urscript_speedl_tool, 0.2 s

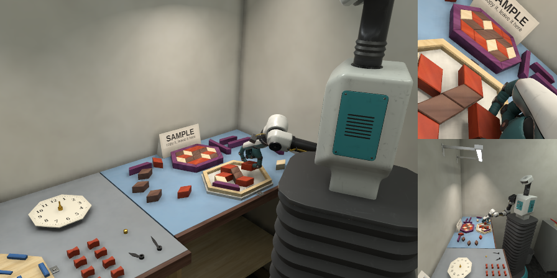R 177 672 1303, 1 100 0, -64 0 77, 19, tips 17 23 107, 17 69 108, 7 45 63, -10 43 56, -22 42 51. Base. Camera 730, 1 39 92, 100 -2 0

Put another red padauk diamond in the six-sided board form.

speedl(in_tool([0.003, 0.001, 0.019, 0.01, -0.05, -0.04]), a=5)
rq_move(244)
set_thumb([0.000, 0.000, 0.000])
set_index([0.000, 0.000, 0.000])
set_middle([0.000, 0.000, 0.000])
set_ring([0.000, 0.000, 0.000])
set_little([0.000, 0.000, 0.000])
set_base([0.000, 0.000, 0.00])
